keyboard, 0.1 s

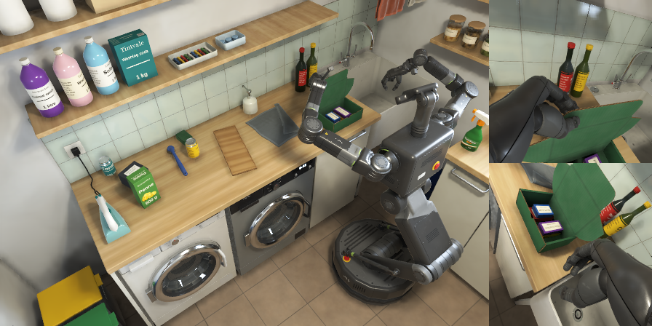R 731 1198 1691, -1 100 0, -94 -1 34, 25, tips 15 27 125, 24 67 125, 6 67 125, -10 40 66, -22 39 60. L 358 1131 1696, 59 64 50, 55 14 -83, 0, tips 16 -39 124, 24 -53 126, 6 -52 125, -10 -40 65, -21 -39 59. Base. Camera 1401, -5 72 70, 100 8 0

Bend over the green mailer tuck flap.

L> d2 f1 s3 i3 j2 thumb 0 -1 0 index 0 1 0 ring 0 0 -2 little 0 -1 -1
